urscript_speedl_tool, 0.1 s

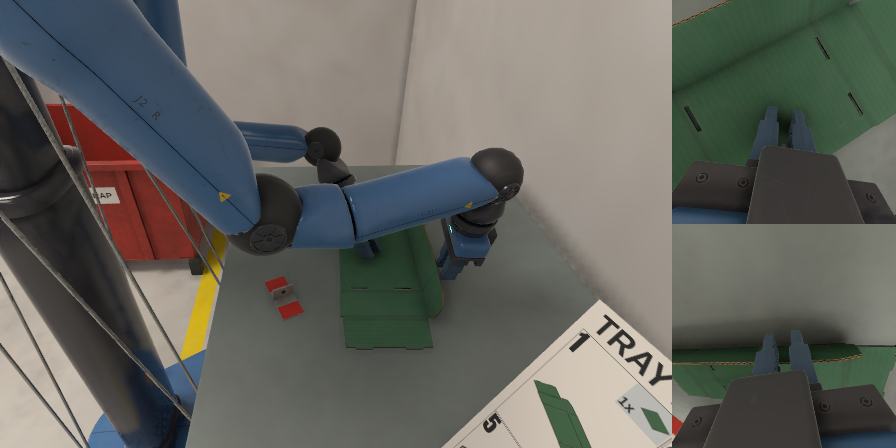R 213 491 517, -5 98 20, 1 20 -98, 17. L 81 524 603, 45 82 -36, -63 0 -78, 16. Base. Camera 544, 2 61 79, 100 -3 0

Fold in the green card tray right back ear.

speedl(in_tool([0.009, 0.187, 0.054, -0.45, -0.22, 0.03]), a=5) # right
rq_move(210) # right
speedl(in_tool([0.000, 0.000, 0.000, 0.00, 0.00, 0.00]), a=5) # left
rq_move(210) # left
set_base([0.000, 0.000, 0.00])
